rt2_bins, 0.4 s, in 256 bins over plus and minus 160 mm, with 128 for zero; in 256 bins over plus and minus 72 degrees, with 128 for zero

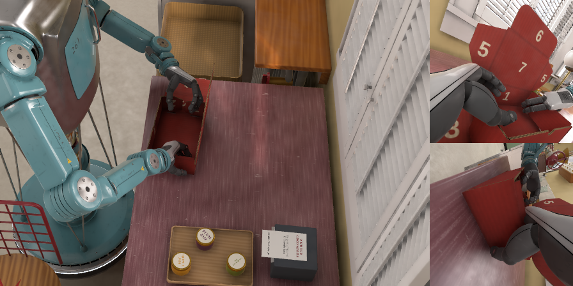R 412 -113 789, 53 5 -85, 1 100 6, 20, tips 16 33 123, 21 69 125, 4 67 125. L 378 64 842, 0 -96 -27, -99 5 -16, 45, tips 15 -17 125, 21 -77 125, 4 -77 126. Base. Camera 513 -1057 2224, -1 59 -81, 99 11 6

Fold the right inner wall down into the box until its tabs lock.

0 128 127 129 128 128 129 253 129 132 127 127 125 127 128 124 127 126 128 128 128 128 128 124 128 129 127 128 128 128 128 127 128 128 128 128
